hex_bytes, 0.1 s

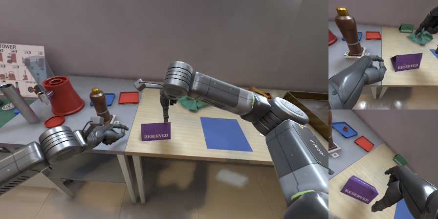R 20 362 420, 0 100 0, -10 0 100, 72, tips 15 -12 123, 15 106 124, 7 44 74, -10 40 66, -21 39 60. L -134 448 323, 64 76 8, 23 -9 -97, 0, tips 32 -78 95, 28 -109 122, 5 -40 64, -10 -37 58, -22 -37 55. Base. Camera 1279, 3 65 76, 100 -5 0

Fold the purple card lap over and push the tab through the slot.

done
